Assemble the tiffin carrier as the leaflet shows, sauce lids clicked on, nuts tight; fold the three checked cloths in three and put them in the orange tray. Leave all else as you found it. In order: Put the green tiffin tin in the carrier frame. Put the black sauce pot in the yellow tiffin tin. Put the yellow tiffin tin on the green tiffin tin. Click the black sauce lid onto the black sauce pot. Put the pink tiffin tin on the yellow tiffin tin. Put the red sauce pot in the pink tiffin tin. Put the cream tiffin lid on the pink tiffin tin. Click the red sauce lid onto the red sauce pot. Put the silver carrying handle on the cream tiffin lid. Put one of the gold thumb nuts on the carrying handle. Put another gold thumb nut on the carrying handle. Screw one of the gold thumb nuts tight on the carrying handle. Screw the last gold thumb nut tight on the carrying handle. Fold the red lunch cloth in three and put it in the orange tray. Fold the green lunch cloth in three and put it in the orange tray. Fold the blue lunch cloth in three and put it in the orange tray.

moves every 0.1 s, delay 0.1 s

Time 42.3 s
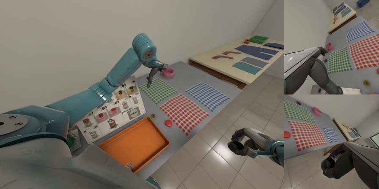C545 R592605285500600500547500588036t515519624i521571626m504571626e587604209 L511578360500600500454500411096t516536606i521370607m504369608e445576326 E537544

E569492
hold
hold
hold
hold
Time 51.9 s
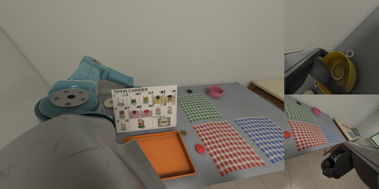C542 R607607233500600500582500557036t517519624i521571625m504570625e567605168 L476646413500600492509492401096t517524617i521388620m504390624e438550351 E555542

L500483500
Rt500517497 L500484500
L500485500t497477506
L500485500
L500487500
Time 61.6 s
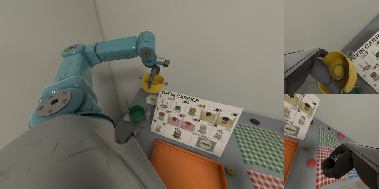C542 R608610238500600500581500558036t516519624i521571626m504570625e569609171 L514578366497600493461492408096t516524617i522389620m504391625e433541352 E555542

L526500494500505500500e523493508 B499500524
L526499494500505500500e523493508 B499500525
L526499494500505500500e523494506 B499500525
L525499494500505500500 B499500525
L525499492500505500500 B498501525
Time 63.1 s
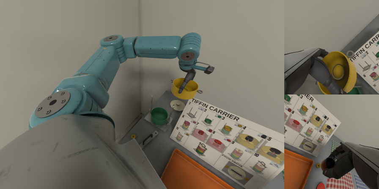C542 R609606236500600500581500558036t516519624i521571626m504570625e570604170 L555573352495600494437492423096t516524617i522389620m504391625e471530355 E555542

L524500487500505500500t498483505 B499500524
L523500487500505500500 B499500524
L522499487500505500500 B498500525
L522499487500505500500 B498500524
L522499486500505499500 B499500524
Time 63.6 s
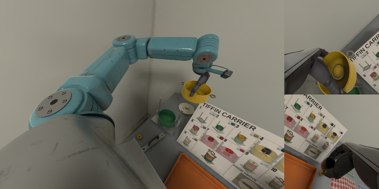C542 R610607238500600500582500558036t516519624i521571626m504570625e571605171 L569574347494600494430492430096t516524617i522389620m504391625e485530355 E555542

L522499486500505499500e519496493 B499500524
L521500486500505500500 B499500523
L519499485500505500500 B499500523
L519500485500505500500 B499500523
L520500485500505500500 B499500523
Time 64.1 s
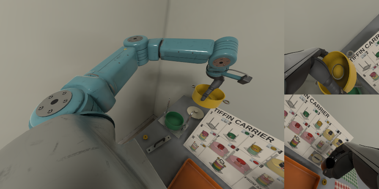C542 R610608235500600500580500560036t516519624i521571626m504570625e573607168 L579576335494600495424492435096t516524617i522389620m504391625e494531345 E555542

L519500485500505500500 B499500522
L518499485500505499500 B499500522
L518499485500504499500 B499500522
L517500485500504500500 B499500521
L516500484500504500500 B499500520
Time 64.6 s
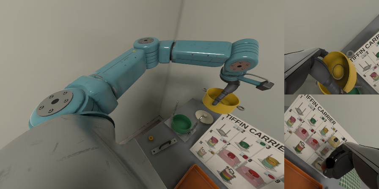C542 R606608232500600500581500558036t516519624i521571626m504570625e567606166 L586576326494600495418492443096t516524617i522389620m504391625e500531341 E555542

L516499484500504500500e515496489 B499500520
L516499485500504500500 B499500520
L515499486500504500500 B499500520
L514499485500504499500 B499500520
L513500485500504499500 B499500519
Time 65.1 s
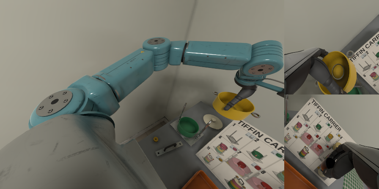C542 R608609234500600500581500558036t516519624i521571626m504570625e569608167 L595577319493600496415492449096t516524617i522389620m504391625e509532336 E555542

L513500486500504500500 B499500518
L513500486500504500500 B500500517
L513499485500504500500 B500500517
L512499486500504500500 B499500517
L511499486500503500500 B499500517
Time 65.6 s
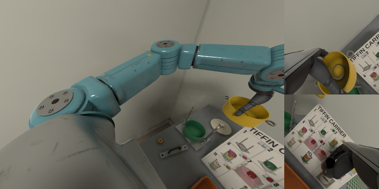C542 R610608235500600500580500559036t516519624i521571626m504570625e573606168 L605575312493600496411492455096t516524617i522389620m504391625e518531329 E555542

L510499486500503500500 B499500516
L510500487500503500500 B499500515
L509500488500503500500 B499500514
L509500488500503499500 B500500514
L509500488500503499500t498483505i498521505 B500500513
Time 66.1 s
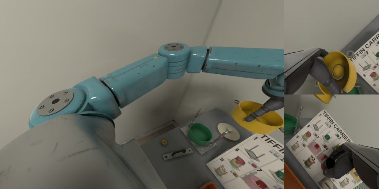C542 R610607234500600500581500558036t516519624i521571626m504570625e571606168 L610575305493600497409492460096t516524617i522389620m504391625e523531325 E555542

L508500489500503500500e507497490 B499500513
L507499489 B499501512
L506498490501502500500 B500500512
L507500490500503500500 B500500511
L507500491 B499500510
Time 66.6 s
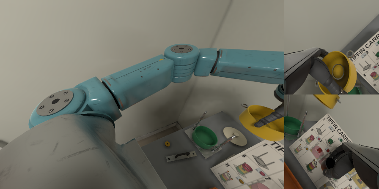C541 R612605236500600500581500558036t516519624i521571626m504570625e573604169 L616573301493600498407492465096t516524617i521389620m504391625e529528321 E555542

L505499491500502500500 B499500509
L504499492 B500500509
L505500492500502500500 B500500509
L505500493500502500500 B500500508
L504499493 B499500507
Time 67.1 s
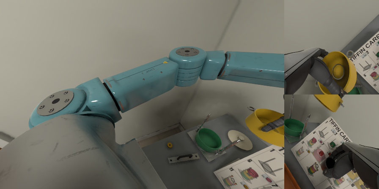C541 R612605235500600500582500558036t516519624i521571626m504570625e573604169 L619573296492600498405492469096t516524617i521389620m504391625e532529317 E555542

L503499494500501500500 B499500506
L503500495500501500500 B500500506
L503500495500501500500 B500500505
L503500497500501500500 B500500504
L502499496 B500500504
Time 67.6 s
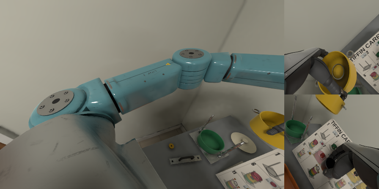C541 R612605235500600500582500558036t516519624i521571626m504570625e573604169 L621573293492600498405492471096t516524617i521389620m504391625e533529314 E555542

hold
L501499498500501500500 B500500502
hold
L501499499 B500500501
hold
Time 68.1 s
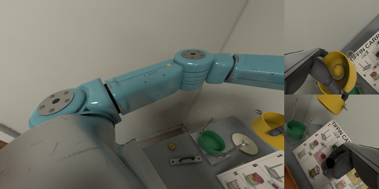C542 R609607233500600500581500558036t516519624i521571626m504570625e571606167 L619575290492600498404492472096t516524617i521389620m504391625e531531311 E555542

L500500499
hold
hold
hold
E494500
Lt497483505i499521505m500519502 E474502
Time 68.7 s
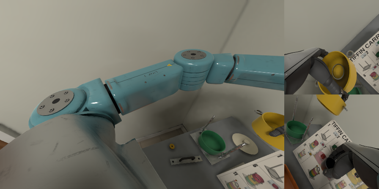C542 R609607233500600500581500558036t516519624i521571626m504570625e571606167 L619575290492600498404492472096t516524617i521389620m504391625e531531311 E555542

Rt500517497i499489497m500495499 E442504
E408507
E382509
E368510
E368509
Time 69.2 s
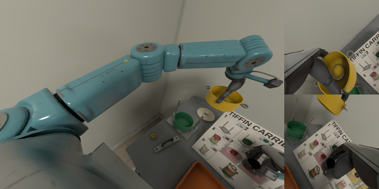C544 R603607270500600500557500582036t515519624i521571625m504570625e588606195 L593575327493600495420492441096t516524617i521390620m504391625e503532317 E531544

E382508
E410506
E446504
hold
hold
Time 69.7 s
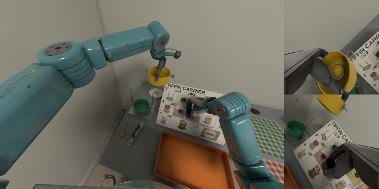C546 R564606324500600500504500600036t515519624i521571625m504570625e592604253 L525574367497600492464492407096t516524617i521390620m504391625e455530310 E501546

hold
hold
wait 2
L497501499t496483505m501519502
L493504499
L487507499
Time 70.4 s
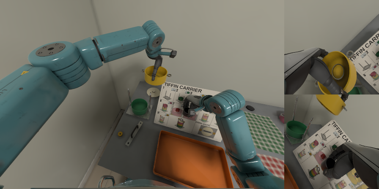C546 R559605325500600500500500600036t515519624i521571625m504570625e590603255 L518573366497600492468492406096t516524617i521390620m504391625e450529306 E500546

L482509498
L479511497
L477512497
L476512497
L475513497
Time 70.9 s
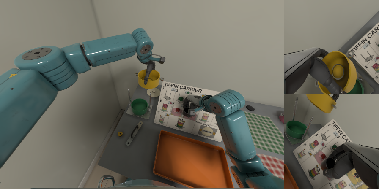C546 R559605325500600500500500600036t515519624i521571625m504570625e591603255 L508579365497600493468492406096t516524617i521390620m504391625e439532308 E500546

L476515497
L479517497
L484520497500499500500e483507498
L488523498500498501500e489507498
L492522499501498501500
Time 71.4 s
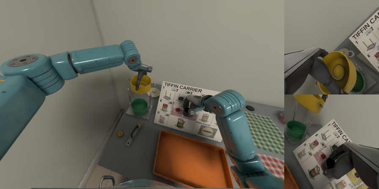C546 R561606324500600500501500600036t515519624i521571625m504570625e592605254 L499591362497600493468492405096t516524617i521390620m504391625e428539307 E500546

L494520499
L496516499500499500500
L498511500500499500500
L499506500
hold
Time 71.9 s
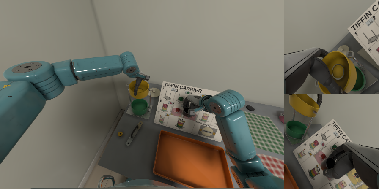C546 R561607324500600500501500600036t515519624i521571625m504570625e592605254 L497599362497600493470493405096t516524617i521390620m504391625e427543306 E500546

Rt502517497
hold
hold
L501500500500499500500
L501501499
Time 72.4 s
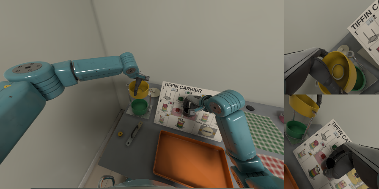C546 R559605325500600500500500600036t515519624i521571625m504570625e591603255 L494597363497600493471493405096t516524617i521390620m504391625e425541307 E500546

L500503499
L500504499500499500500
L500505499
L501506499500499500500
L501506499
